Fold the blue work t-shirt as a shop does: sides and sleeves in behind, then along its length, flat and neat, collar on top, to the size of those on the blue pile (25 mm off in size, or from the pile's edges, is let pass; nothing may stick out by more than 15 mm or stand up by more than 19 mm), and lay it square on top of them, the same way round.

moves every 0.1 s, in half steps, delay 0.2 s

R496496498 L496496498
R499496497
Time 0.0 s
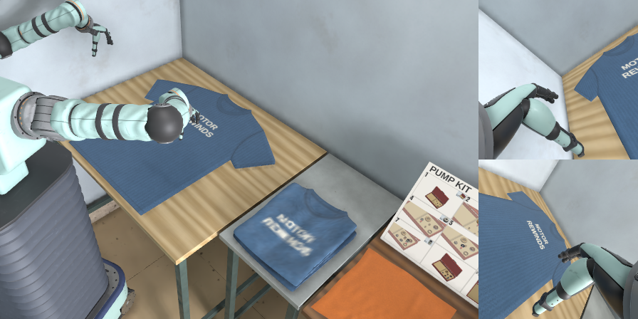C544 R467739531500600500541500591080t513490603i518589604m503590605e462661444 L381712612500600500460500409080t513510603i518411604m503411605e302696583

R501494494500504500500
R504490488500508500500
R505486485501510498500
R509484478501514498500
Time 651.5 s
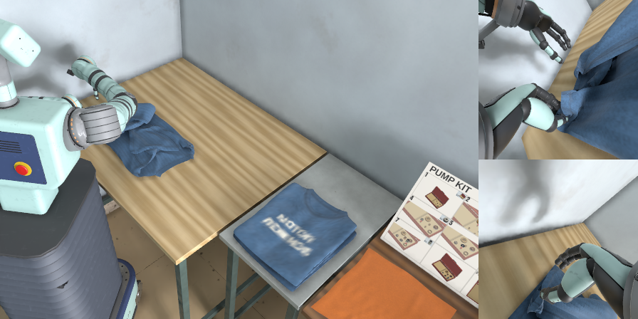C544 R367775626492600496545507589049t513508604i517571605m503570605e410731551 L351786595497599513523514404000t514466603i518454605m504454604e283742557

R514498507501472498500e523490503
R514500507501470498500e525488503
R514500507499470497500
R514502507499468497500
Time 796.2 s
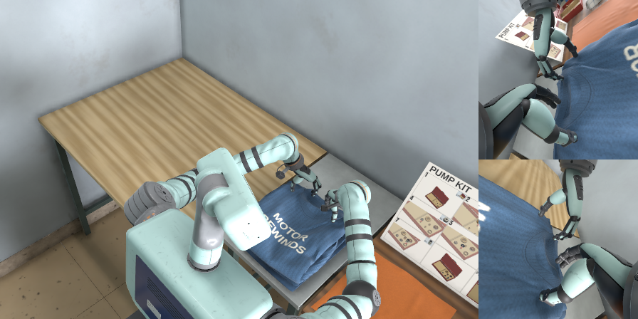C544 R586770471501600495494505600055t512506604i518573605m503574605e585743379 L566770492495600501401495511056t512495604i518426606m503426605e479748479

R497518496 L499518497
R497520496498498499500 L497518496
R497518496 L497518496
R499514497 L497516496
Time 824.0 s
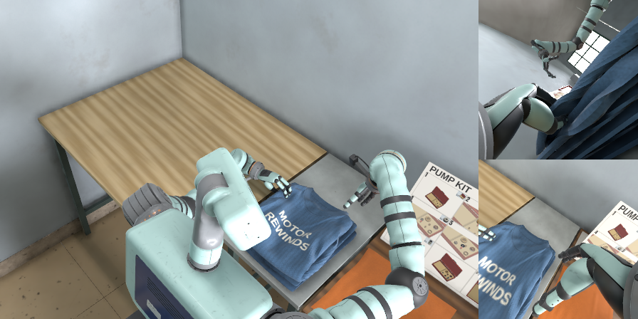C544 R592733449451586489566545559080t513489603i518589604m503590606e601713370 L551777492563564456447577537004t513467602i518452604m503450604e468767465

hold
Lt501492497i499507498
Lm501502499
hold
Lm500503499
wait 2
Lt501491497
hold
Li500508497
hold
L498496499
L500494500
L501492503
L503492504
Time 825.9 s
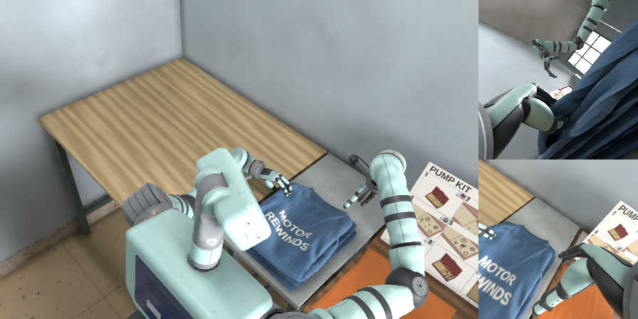C544 R593733449451586489566545559080t513489603i518589604m503590606e601713370 L552776494563564456447577537003t513468603i517452605m503451604e469766467

L505496507
L505496507
L504496506
L505496504
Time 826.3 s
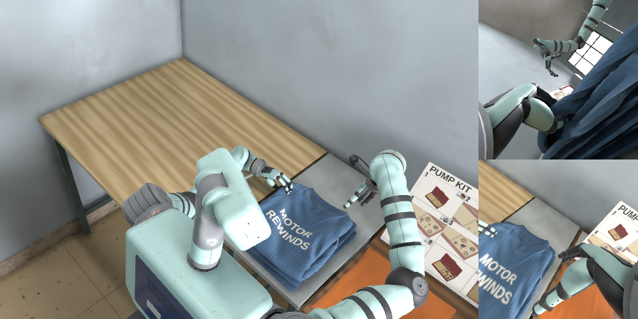C544 R592733449451586489566545559080t513489603i518589604m503590606e601713370 L553775496563564456447577537003t513468603i517452605m503451604e471764468

L504496502
L502496501
L502496501
L500496500
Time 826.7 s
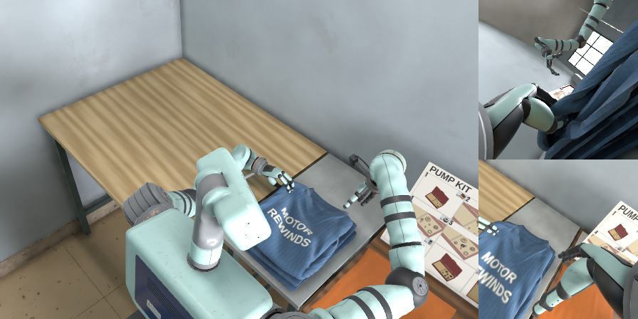C544 R593733449451586489566545559080t513489603i518589604m503590606e601713370 L554775497563564456447577537003t513468603i517452605m503451604e472762469

hold
hold
hold
hold
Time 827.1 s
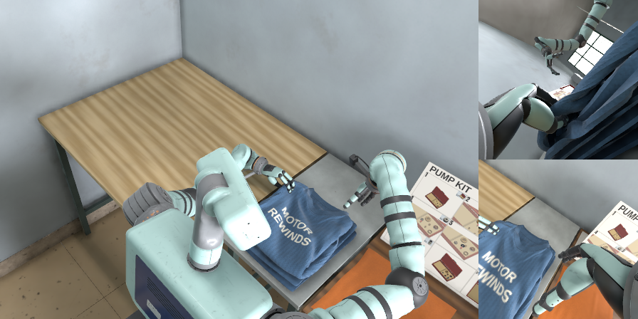C544 R593733449451586489566545559080t513489603i518589604m503590606e601713370 L554775497563564456447577537003t513468603i517452605m503451604e472762469

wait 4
L499500497
L499502497t501492498i500507498
L502500496t501493498i500506498m501502500
L503498495t500494498
L503498495t500497499i500503499m501500500
L503496495t500502500i500499500m500498500
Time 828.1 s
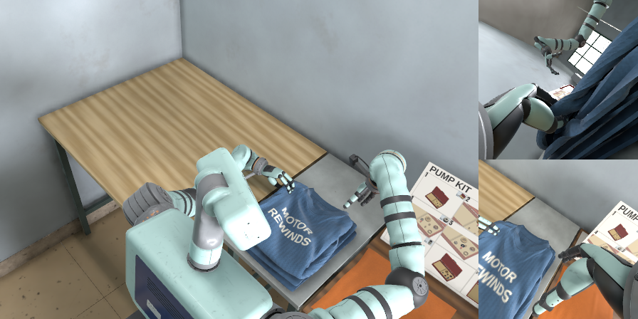C544 R592733449451586489566545559080t513489603i518589604m503590606e601713370 L554776497563564456447577537003t513468603i518452605m503451604e473762469

L503494495t499509501i500492500m500492500
L503492495t499506501i500495500m499497500
L503490495t499510501i500490500m500493500
L502492496t500504500i500497500m500498500
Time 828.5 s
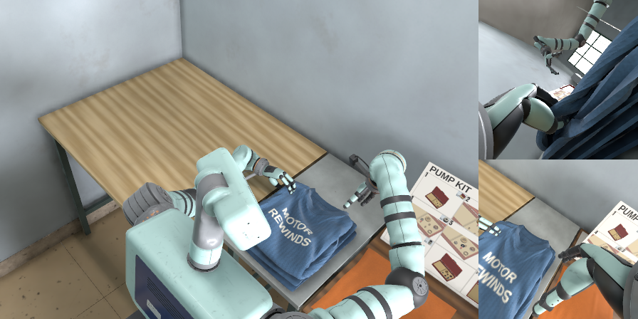C544 R592733449451586489566545559080t513489603i518589604m503590606e601713370 L555776497563564456447577537011t513472604i518449605m504447605e473762469

L501492498t500508500i500493500m500493500
L498492499t500502500i500499500m500498500
L494492504t500507500i500493500m500493500
L489492508t500502500i500498500m500498500
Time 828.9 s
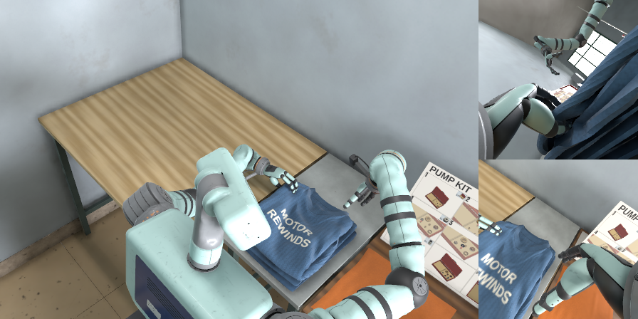C544 R593733449451586489566545559080t513489603i518589604m503590606e601713370 L556775496563564456447577537025t512479604i518442605m504442605e473762469

L486492511t500507500i500493500m500493500
L486492511t500502500i500498500m500498500
L485492513t500507500i500494500m500494500
L484490514t500502500i500498500m500498500
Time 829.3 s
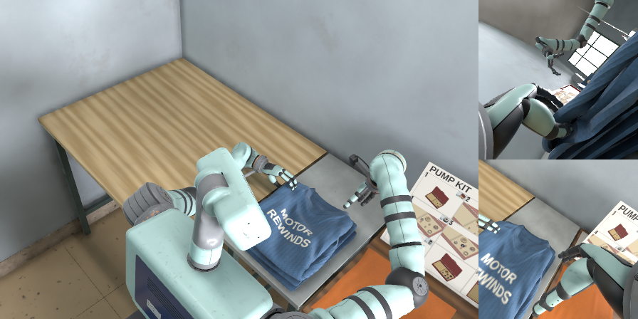C544 R593733449451586489566545559080t513489603i518589604m503590606e601713370 L554774498563564456447577537032t512483604i518438605m504438605e472761470

L481488515t500507500i500494500m500494500
L481488515t500502500i500498500m500498500
L480488514t501505500i500495500m500496500
L478488514t501502500i500498500m500499500
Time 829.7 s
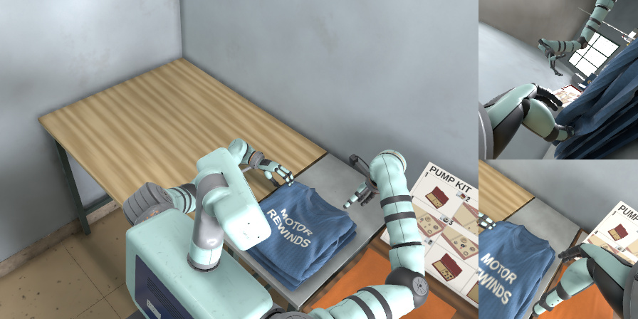C544 R593733449451586489566545559080t513489603i518589604m503590606e601713370 L550773503563564456447577537045t512489604i518432605m504432605e471759473

L479488512t500504500i500496500m500496500
L482488509
L487488505t500502500m500498500
L492490503
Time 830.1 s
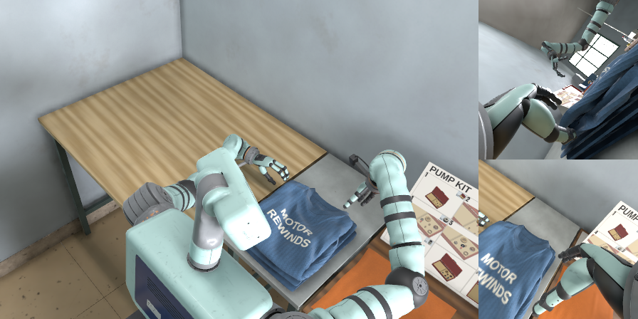C544 R592733449451586489566545559080t513489603i518589604m503590606e601713370 L546771506563564457447577537050t513492604i518429605m503430605e469758475

L496494500
hold
hold
hold
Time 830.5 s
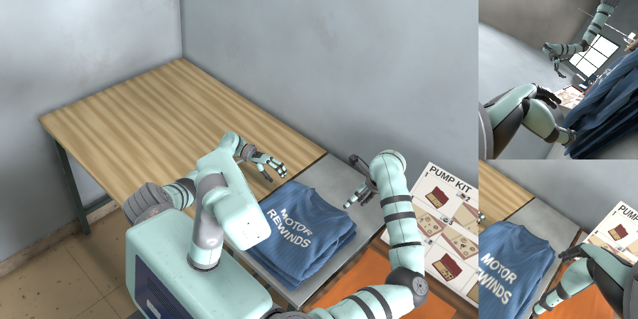C544 R592733449451586489566545559080t513489603i518589604m503590606e601713370 L544770507563564456447577537054t513494604i518427605m503427605e468757475

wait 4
R499498497 L500494496501498503500t500501500m500499500
R498498499501498498500 L500492496503498504500t500503500i500498500m500498500
R500502500503494499500 L500486496503498504500i500497500m500497500
R500504500504492497500e494518508 L500484496504496506500i500498500
R501506503503492495500 L502480496505494509500t500504500i500496500m500496500
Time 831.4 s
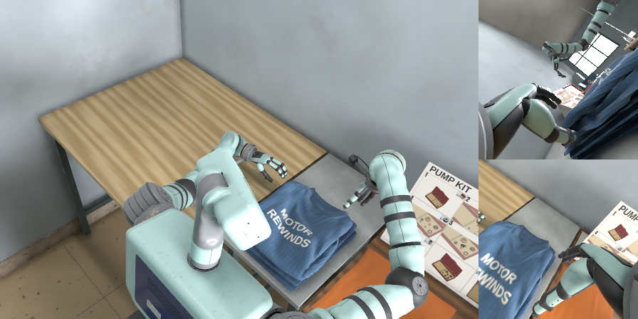C544 R592733449452587488566545561080t513489603i518589604m503590606e601714371 L544769507562566458446575537056t513495604i518426605m503426605e467758475

R500508504504488493500 L502476496506494510500t500502500i500498500m500498500e498502499
R499512506504486493500 L503472495508494511500t500505500i500495500m500495500
R499514506504484493500 L506470492509492513500t500502500i500498500m500498500
R498514508504482491500 L508470493508490515500t500505500i500495500m500495500
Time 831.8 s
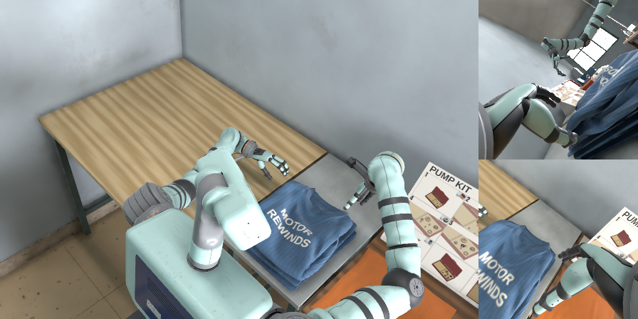C544 R593736451456589487562541567080t513489603i518589604m503590606e600717372 L545765507559572463439570537063t513498605i518423605m503423605e465759475

R497516510507480490500 L509474491510490516500t500502500i499498500m500498500
R496520512507478490500 L511480492509490518500t500505500i499495500m500495500
R496522512505478489500 L512484490508488520500t500502500i500498500m500498500
R498524513506476487500 L515490487510488521500t500505499i500495499m500494500
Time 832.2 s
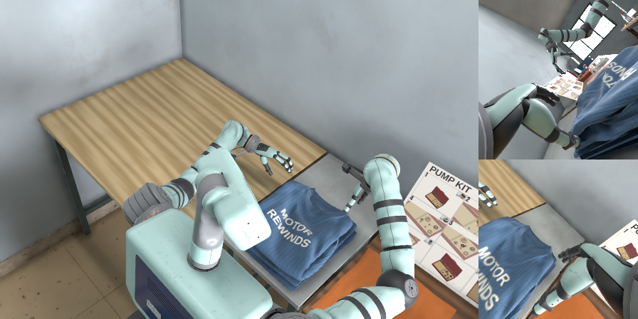C544 R593740453463592484555535575080t513489603i518589604m503590606e598720373 L546761506553580472429560537071t513502605i518418605m503419605e463758476

R497524514506476487500 L518492486509488522500t500502500i500498500m500497500
R496524513508476488500 L519490485509486522500t500505499i500495499m500494500
R496526513507474490500 L521490484509486522500
R495526515509474491500 L522492482507488521500
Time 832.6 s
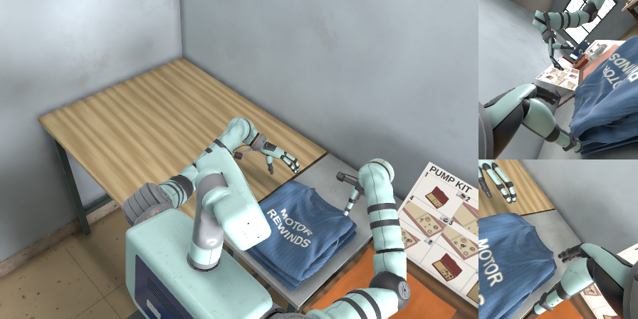C544 R593746457476596483541526587080t513489603i518589604m503590606e595727375 L550759504539591483416542533080t512507604i518413605m503414605e463756478

R495526515511476492500 L524494483507488521500
R493526514511476492500 L525494481509488522500
R496526513509476491500 L525494481509488522500
R494526513508478493500 L522496482505488521500
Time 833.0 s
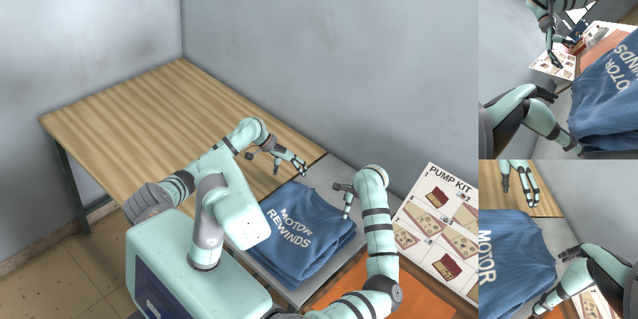C544 R592752460485598485527519594080t513489603i518589604m503590606e593731376 L554759502526596491408527527080t512510603i518411604m503410605e465753480

R491524513508480493500 L521500484505490518500
R494522513508482493500 L521506484505490518500e535490497
R494520513507484495500 L520512486504492515500
R493516510507484495500 L520518487503492513500
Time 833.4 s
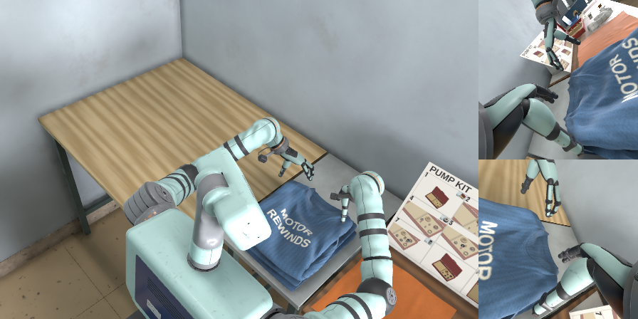C544 R591759465494599489509511599080t513489603i518589604m503590606e590736377 L559759498509600498402509519080t512510603i518411604m503410605e473747481

R494514508506486496500 L517518488503492513500
R495512506504490497500 L512514490504494511500
R496508505504492497500 L509510491503496508500
R495504502504494497500 L505506494
